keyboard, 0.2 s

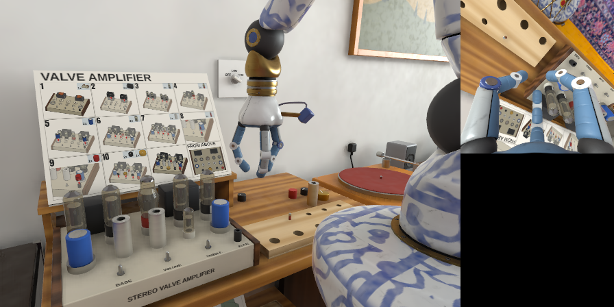R 60 179 584, -1 100 0, -80 -1 -61, 36, tips 0 -27 147, 22 13 146, -22 13 146. Base. Camera 1151, 0 25 97, 100 -1 0

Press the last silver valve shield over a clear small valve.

> d35 f6 w30 e2
